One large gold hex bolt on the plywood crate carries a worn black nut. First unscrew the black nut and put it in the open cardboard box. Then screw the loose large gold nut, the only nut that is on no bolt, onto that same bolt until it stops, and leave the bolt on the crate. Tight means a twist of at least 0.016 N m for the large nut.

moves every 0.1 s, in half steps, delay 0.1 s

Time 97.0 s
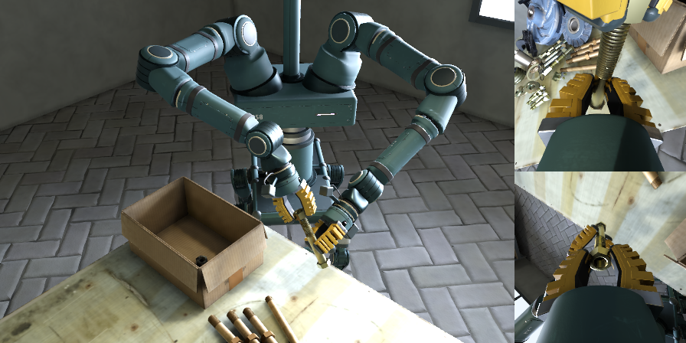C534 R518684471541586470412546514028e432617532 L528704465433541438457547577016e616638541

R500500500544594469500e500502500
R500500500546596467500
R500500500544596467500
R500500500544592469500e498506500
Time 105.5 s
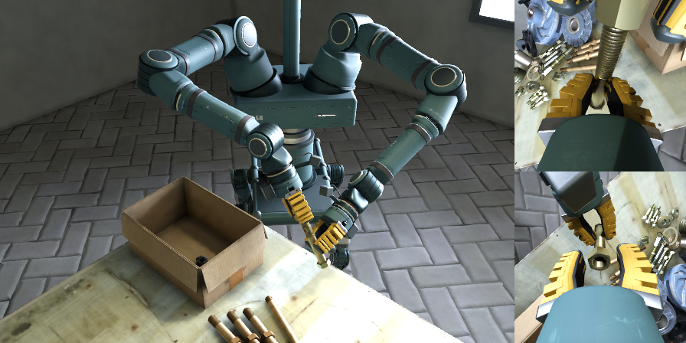C534 R519685471541587471529457414046e432620532 L528704465433541438457547577016e616638540

R500500500456408531500
R500502500454404531500
R500498500454402533500e500502500
R500500502454406533500
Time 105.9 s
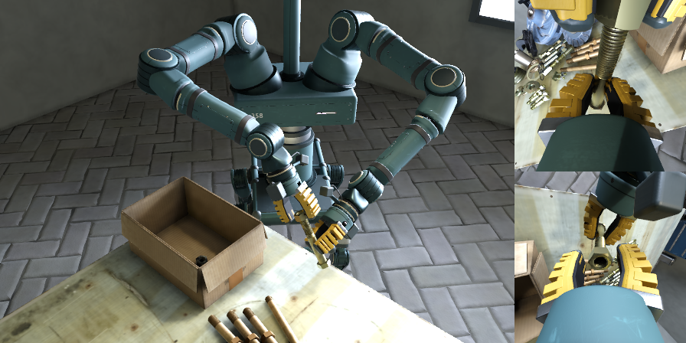C534 R519685471541587471583451471046e432619532 L528704465433541438457547577016e616639541

R500500500456406531500
R500498498454402533500
R500500500454404533500e500502500
R502500502456406531500
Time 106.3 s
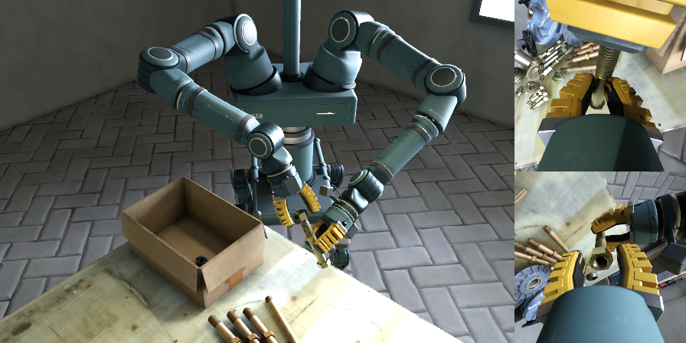C534 R519685471540587470585477548046e433618532 L528704465433541438457547577016e616638541

R500500500456404531500
R500498500454404531500
R500500500454404531500e500502500
R500500500454404533500
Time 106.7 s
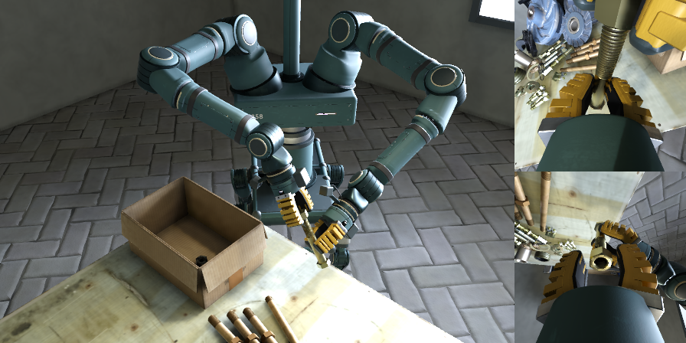C534 R519685471541586470531517593046e433618532 L528704465433541438457547577016e616638541

R500500500454404533500
R502498500454404533500
R500500502456404533500e500500500
R500500500456406531500
